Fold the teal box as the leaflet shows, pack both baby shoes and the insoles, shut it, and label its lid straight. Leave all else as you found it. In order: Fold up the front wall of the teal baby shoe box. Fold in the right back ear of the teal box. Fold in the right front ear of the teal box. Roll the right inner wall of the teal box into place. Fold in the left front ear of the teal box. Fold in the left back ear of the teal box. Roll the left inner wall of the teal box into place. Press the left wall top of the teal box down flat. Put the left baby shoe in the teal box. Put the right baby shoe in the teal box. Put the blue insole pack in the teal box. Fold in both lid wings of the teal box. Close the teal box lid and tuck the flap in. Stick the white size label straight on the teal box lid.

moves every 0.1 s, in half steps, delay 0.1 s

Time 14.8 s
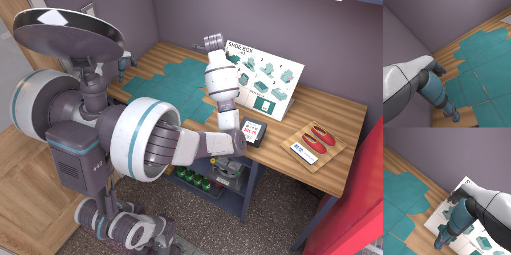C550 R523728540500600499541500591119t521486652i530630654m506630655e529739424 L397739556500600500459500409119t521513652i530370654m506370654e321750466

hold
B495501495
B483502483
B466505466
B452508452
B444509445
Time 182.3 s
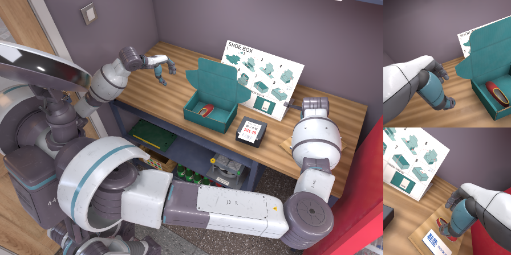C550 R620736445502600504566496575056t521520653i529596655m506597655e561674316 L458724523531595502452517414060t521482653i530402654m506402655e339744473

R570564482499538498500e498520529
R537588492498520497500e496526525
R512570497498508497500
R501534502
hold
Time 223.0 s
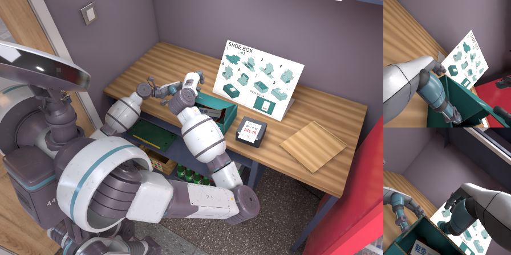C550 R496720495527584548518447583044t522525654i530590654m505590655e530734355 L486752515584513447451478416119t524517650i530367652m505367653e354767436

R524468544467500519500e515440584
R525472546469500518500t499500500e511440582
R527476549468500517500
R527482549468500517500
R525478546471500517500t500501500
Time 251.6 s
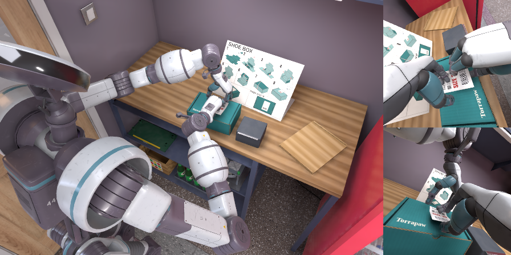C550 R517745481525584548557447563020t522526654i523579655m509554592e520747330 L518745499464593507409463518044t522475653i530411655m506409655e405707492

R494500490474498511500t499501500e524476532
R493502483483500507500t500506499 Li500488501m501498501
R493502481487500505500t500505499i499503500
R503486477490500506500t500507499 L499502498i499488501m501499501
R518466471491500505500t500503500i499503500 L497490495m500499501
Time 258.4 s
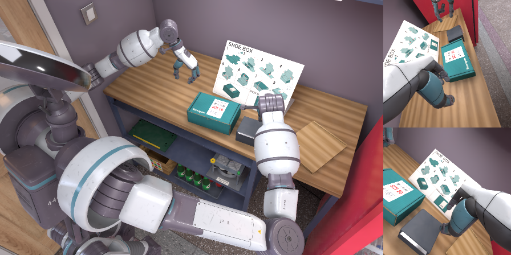C550 R567728458504598517528483595031t521523653i521593655m509554593e550706313 L479723518474597505405474519045t522475653i530410655m506409654e366704504

done
